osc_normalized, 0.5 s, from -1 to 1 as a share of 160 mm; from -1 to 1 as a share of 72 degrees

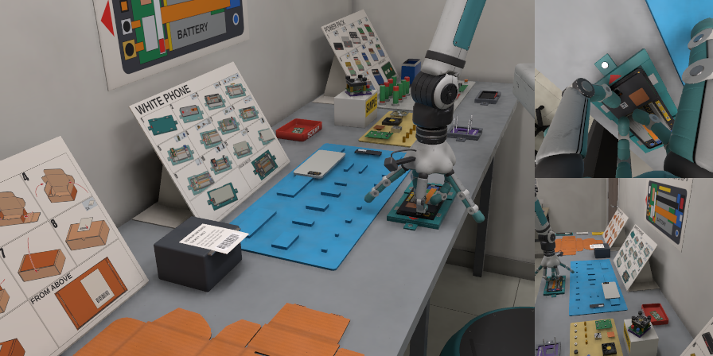R 391 229 23, 2 -1 -100, -31 -95 1, 26, tips 0 -21 133, 113 -36 129, 12 17 133, -12 17 133, -112 -36 130. Base. Camera 519 1361 576, 16 -90 -39, -99 -15 -6

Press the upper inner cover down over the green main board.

[0.082, 0.002, -0.005, 0.009, 0.006, -0.011, 0.76, 0.000, 0.001, 0.000, -0.003, -0.005, 0.003, 0.001, -0.002, -0.003, 0.001, 0.000, -0.003, 0.001, 0.003, -0.002, 0.000, 0.000, 0.000]
